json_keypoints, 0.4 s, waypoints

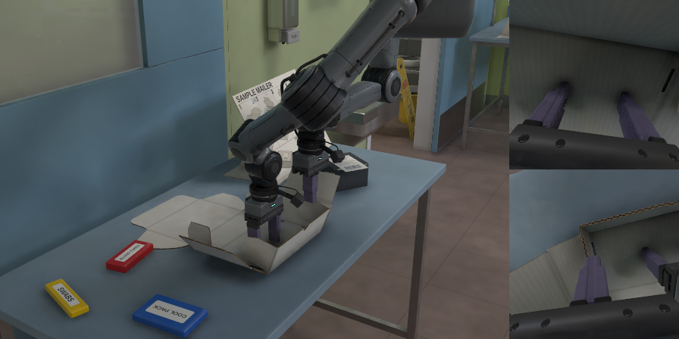R 250 88 946, 0 1 -100, 54 84 1, 0. L 359 188 865, 0 0 -100, 52 85 0, 70. Base. Camera 252 1482 1574, 9 -92 -37, -100 -9 -2
{"right": {"points": [250.0, 87.2, 1065.7, 245.0, 79.7, 945.6, 255.9, 96.5, 945.8]}, "left": {"points": [359.0, 188.1, 984.8, 382.5, 226.5, 864.8, 335.6, 149.6, 864.8]}, "base": [0.0, 0.0, 0.000]}

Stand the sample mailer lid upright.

{"right": {"points": [257.9, 80.3, 1059.7, 253.3, 71.7, 939.7, 263.3, 89.1, 939.7]}, "left": {"points": [356.6, 188.4, 977.0, 380.4, 226.9, 857.0, 333.2, 149.7, 857.0]}}
